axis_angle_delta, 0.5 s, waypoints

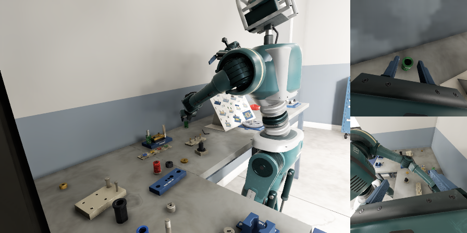R 358 -106 466, -5 90 -44, 99 11 11, 110. L 661 -99 71, 64 -41 -66, -54 -84 0, 48. Base. Camera -344 925 461, 72 -65 -24, -69 -72 -8

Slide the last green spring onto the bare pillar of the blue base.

right position: 0.0 0.0 0.0
left position: 0.7 -0.5 -2.0; rotation: 0.03 -0.92 0.40 0.1
base: 0.0 0.0 0.0
